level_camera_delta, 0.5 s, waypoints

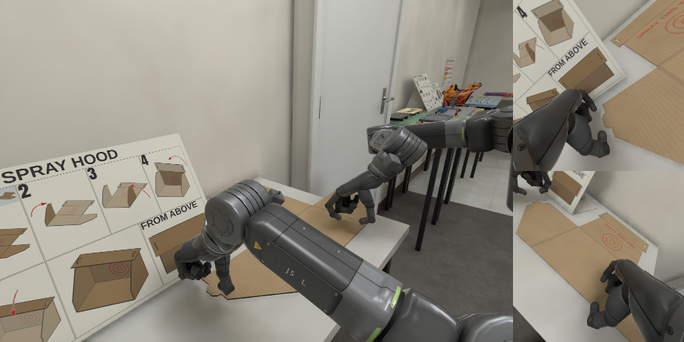R 224 370 597, -4 98 -21, -88 6 46, 26, tips 16 18 109, 16 75 108, 7 44 73, -10 40 65, -22 39 58. L -95 374 408, 1 100 0, 74 -1 -67, 26, tips 16 -18 109, 16 -74 108, 7 -44 73, -10 -40 65, -21 -39 58. Camera 1202, -1 35 94, 100 3 0

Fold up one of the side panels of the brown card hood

R508519497499500500503t500498498i500503500m499500501r500500501l501500501 L498519502500502501504t500502498i500497499m500500501r500500501l500500501
